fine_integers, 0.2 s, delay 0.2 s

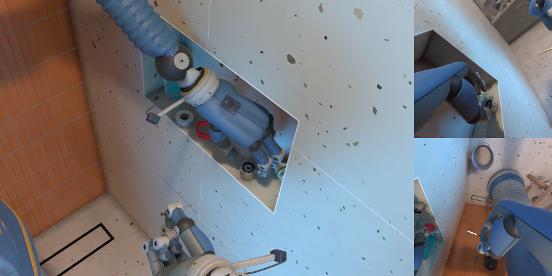R 419 -264 116, 28 96 0, -26 8 -96, 0, tips 30 65 177, 34 86 178, 11 72 101, -19 69 90. L 682 -252 81, 28 -8 -96, -29 94 -17, 60, tips 26 -32 198, 42 -117 200, 11 -118 200, -18 -65 106. Camera 99 -708 998, 45 47 -76, 75 -66 4
41943,-26446,11625,-15049,4397,-61,0,2974,6465,17672,3424,8576,17824,1093,7156,10140,-1872,6876,9028,68232,-25211,8113,-4554,28290,-1823,5999,2646,-3177,19786,4161,-11737,19988,1095,-11796,19972,-1834,-6478,10640

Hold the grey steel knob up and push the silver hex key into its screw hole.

41973,-26434,11633,-15057,4378,-62,0,3183,7564,17144,3551,7686,17395,1096,7103,10172,-1868,6855,9038,68213,-24971,8140,-4568,28291,-1809,6016,2622,-3170,19792,4157,-11752,20000,1089,-11780,19998,-1831,-6477,10652
